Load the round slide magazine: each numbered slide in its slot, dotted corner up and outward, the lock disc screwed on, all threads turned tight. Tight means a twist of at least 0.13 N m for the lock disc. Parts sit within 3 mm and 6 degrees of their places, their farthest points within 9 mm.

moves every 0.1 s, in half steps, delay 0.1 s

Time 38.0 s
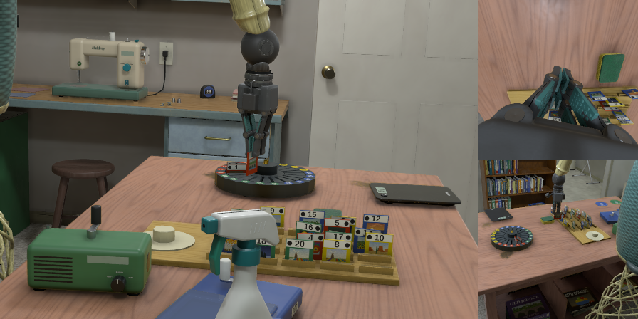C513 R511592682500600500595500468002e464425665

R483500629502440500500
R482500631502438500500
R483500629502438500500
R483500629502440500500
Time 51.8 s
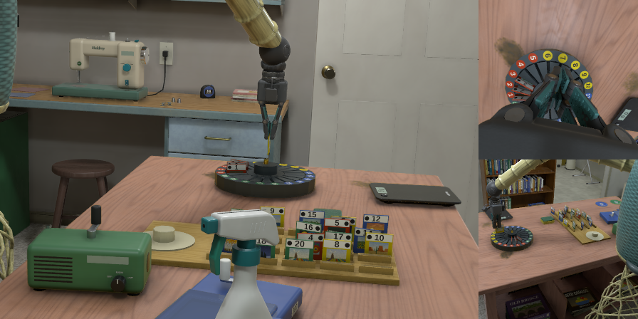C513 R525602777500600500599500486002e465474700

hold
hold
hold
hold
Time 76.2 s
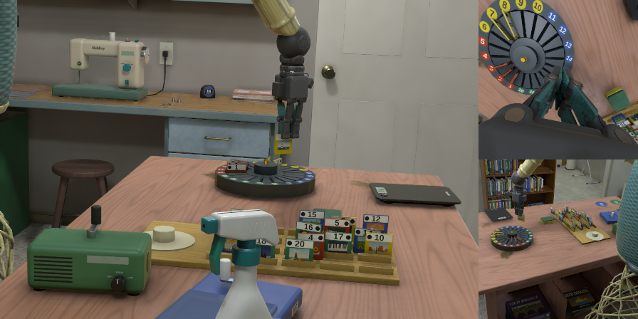C513 R535592741500600499555500416002e466452689

R513514620502480498500
R511520617502480498500
R508532597500480498500
R507542570500484498500e509588518
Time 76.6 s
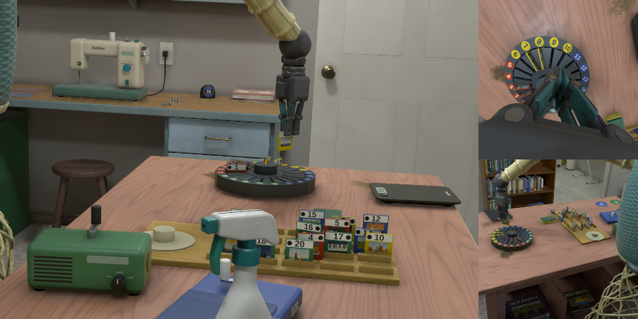C513 R538597766500600499567500426002e465471699

R506540536502490498500e514562500
R505532509502494500500
R500516498
hold
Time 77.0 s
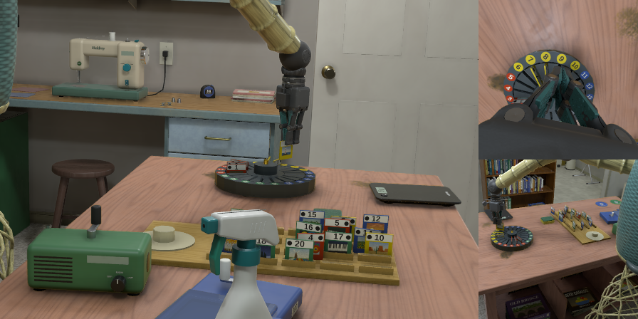C513 R538604770499600500571500430002e467481699

R500498500500500498500
hold
hold
hold
hold
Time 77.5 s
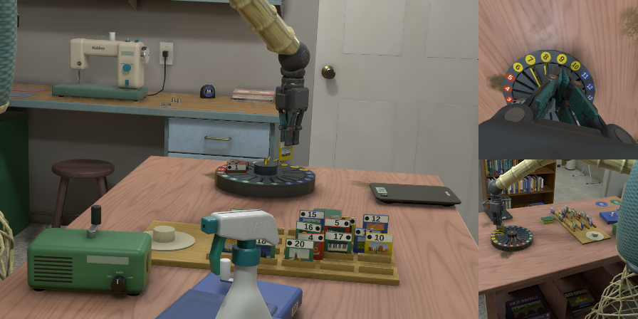C513 R538603770500600500571500430002e467480699

R500502500
R500504500
R500508500
R500510500
R500510500
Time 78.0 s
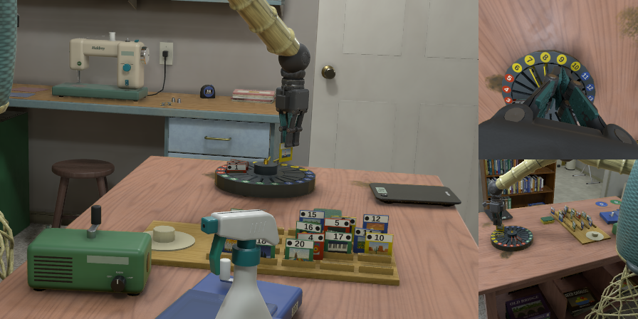C513 R538605770500600500571500430002e467481699

R500510500
R500510500
R500510500
R500508500
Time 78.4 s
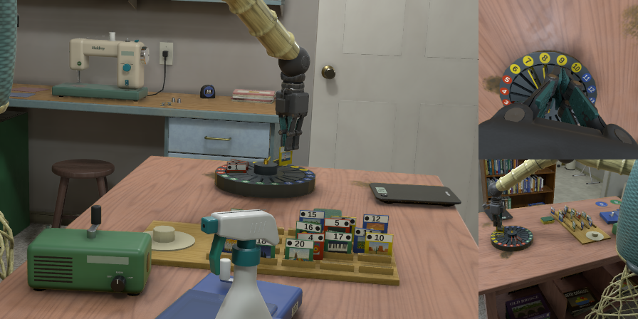C513 R539607770500600500571500430002e467484700

R500510500
R500510500
R498510500
R498510500
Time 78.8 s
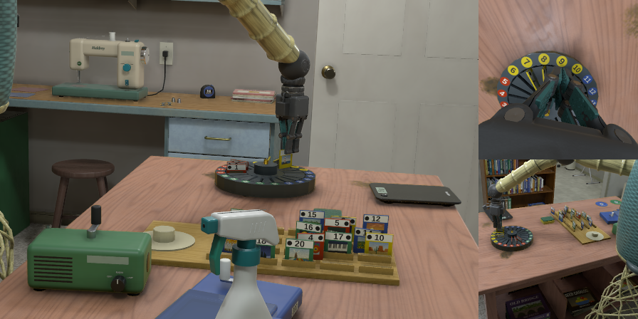C513 R539610770500600500571500430002e467485700

R498510500
R500510500
R500510500
R500510500
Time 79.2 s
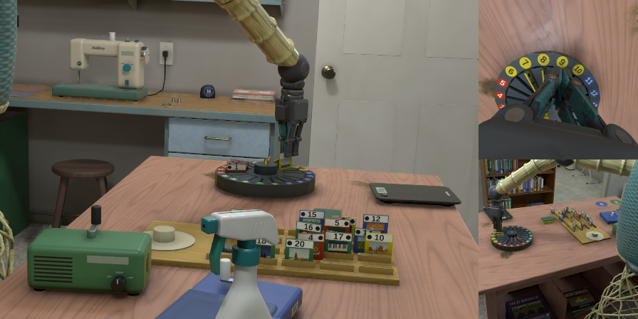C513 R538612770500600500571500430002e467488700

R500508500
R500508500
R500510500
R500512500
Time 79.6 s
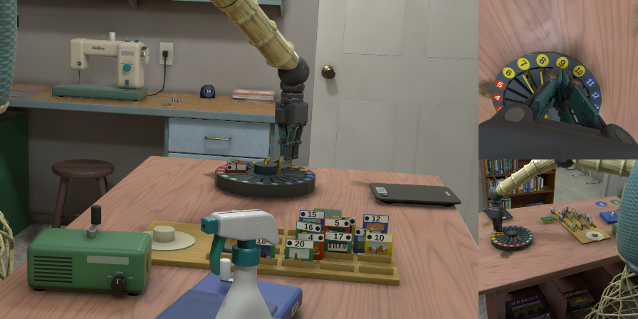C513 R539614770500600500571500430002e467490700

R500510500
R500510500
R500510500
R500510502
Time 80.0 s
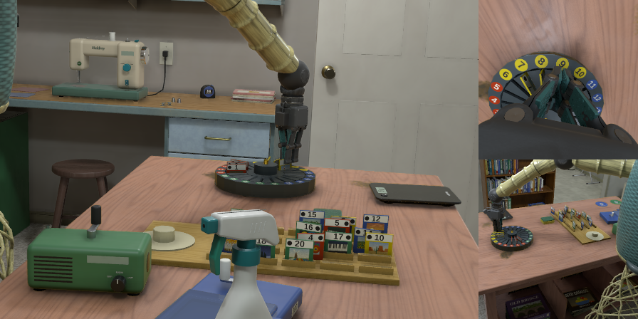C513 R539617770500600500571500430002e467492700

R500508502
R500504500
hold
hold
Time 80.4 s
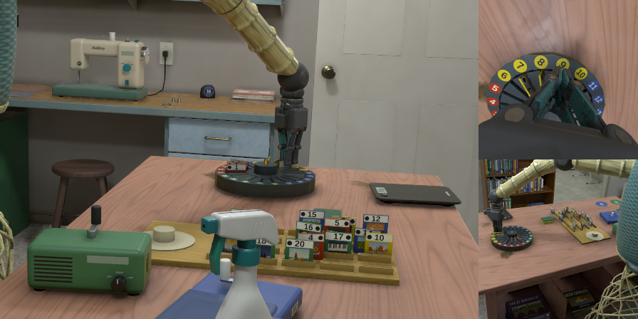C513 R539617770500600500571500430002e467493700

R500500500
hold
hold
hold
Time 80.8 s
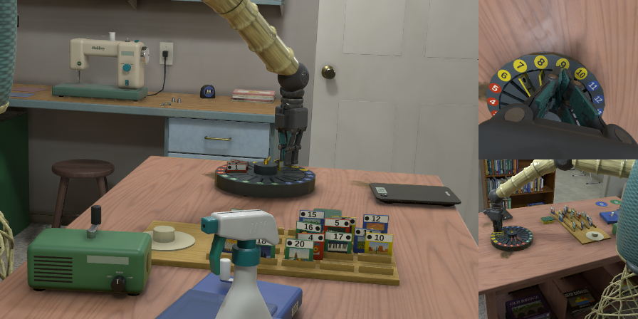C513 R539617770500600500571500430002e467492700

R500500500500500500510
R500500500500500500503
hold
R500492500
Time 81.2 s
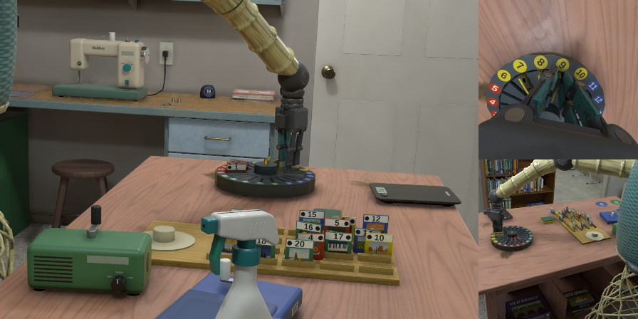C513 R539617770500600500571500430008e467493700

R498482500
R494462487500496500500
R489444466500492500500
R482442434500482500500
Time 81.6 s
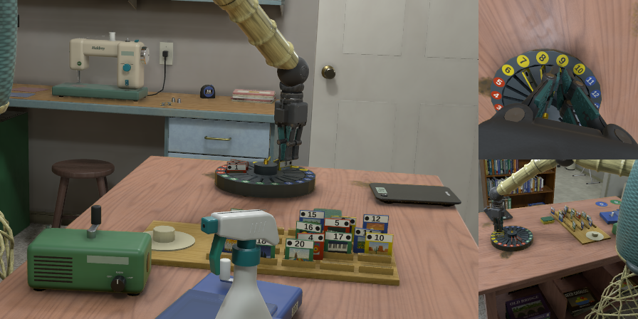C513 R538610767501600500573500432008e468481698

R474456402500468502500
R469470381500458502500
R466482373500456502500
R464492374500456502500
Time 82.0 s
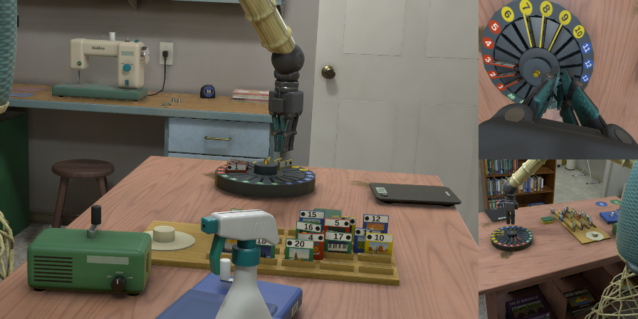C513 R531603743501600501589500455008e472458684

R464496374498456502500
R464500372498456502500
R464500372498456502500
R464500372498456502500
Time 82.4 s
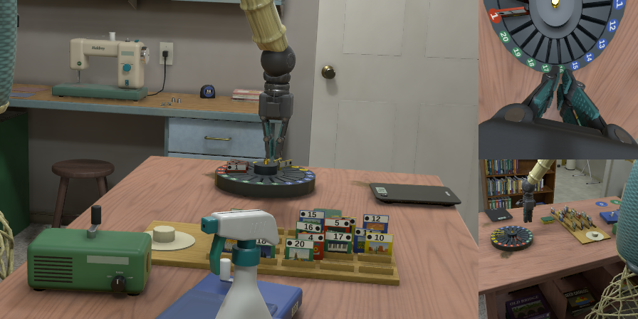C513 R523602716500600500599500487008e476445667

R466500375500458500500
R466500375500458500500
R464500374498456502500
R466500375498456502500
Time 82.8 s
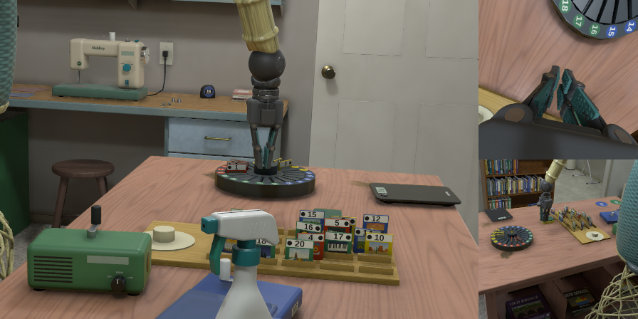C513 R516602688501600501598499520008e479437648

R464502372498456502500
R464500374498456500500
R464500374498458500500
R466500377500458502500
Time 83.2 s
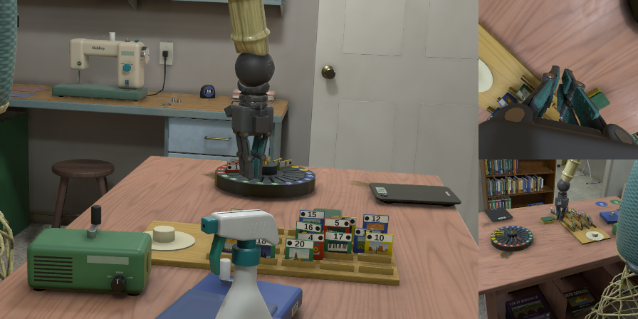C513 R508602660501600500586499551008e480432629

R466500377500456502500
R466500375498456500500
R464500376498458500500
R464500376498458500500
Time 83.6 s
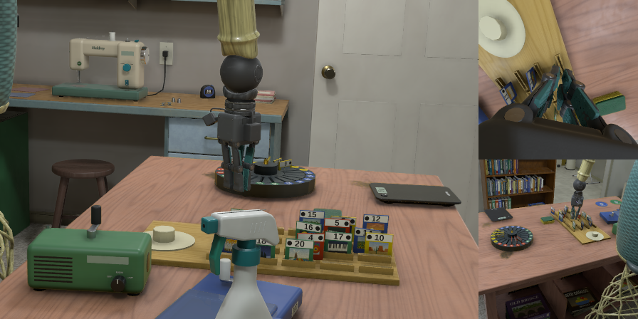C513 R500602633500600501564499576008e478429609

R465502379498458500500
R470506390498462502500
R475508409498468502500
R481508434498476500500
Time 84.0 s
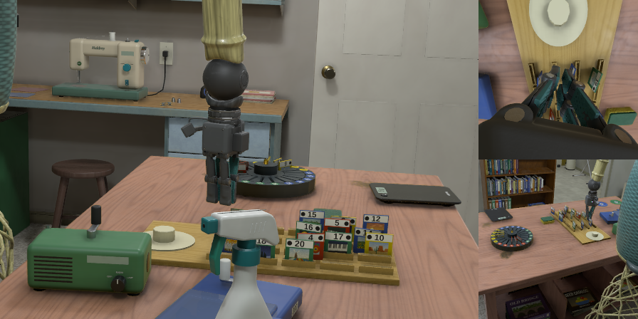C513 R494604609500600501540499592008e475428591

R488508460498486500500
R495504483498494500500
R499502494
hold
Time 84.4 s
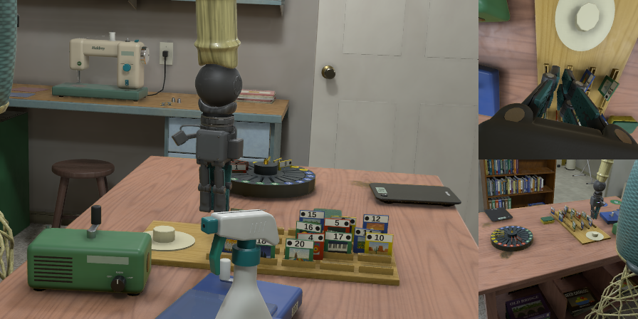C513 R492605603500600500533500594008e475429589

R500500502500500500500
hold
R504500499
R511502496
R519508493
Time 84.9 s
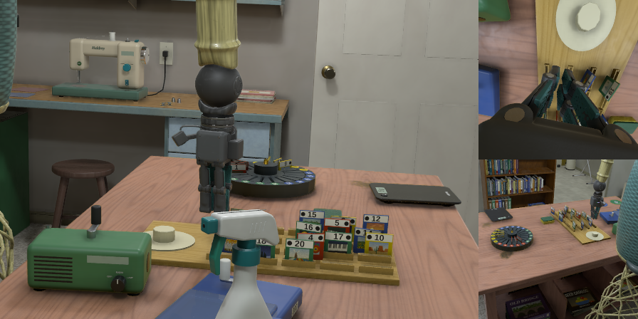C513 R493605603500600500533500594008e475430587

R528516490
R526522492
R515526494
R509528497
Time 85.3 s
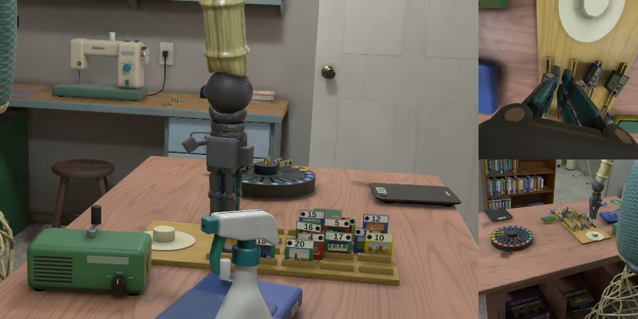C513 R498609601500600500533500594008e477435581

R502528502
R500524502
R500518500
R500512500
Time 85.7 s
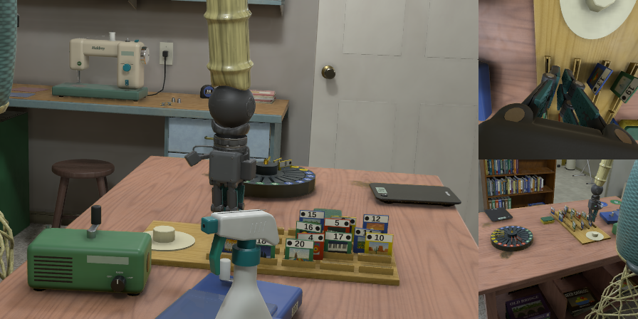C513 R499615601500600500533500594008e480440585

R500504502500500500492
hold
R498498500
hold
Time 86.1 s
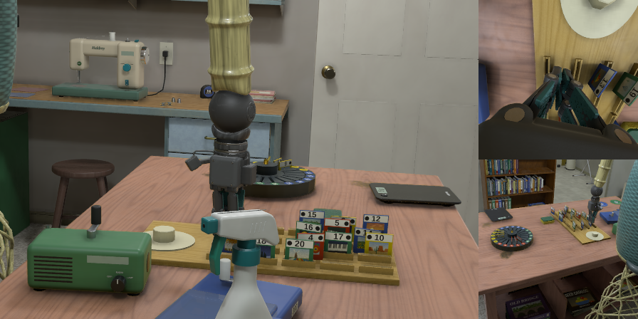C513 R499616601500600500533500594002e481440586

hold
R500490502
R500476502
R498450502
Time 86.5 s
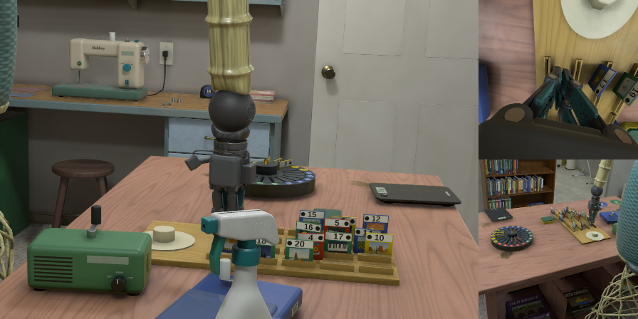C513 R499615601500600500533500594002e479439584

R500420502e443446426
R508410528500510500500e446442446
R519422570500528502500
R531444606500542502500
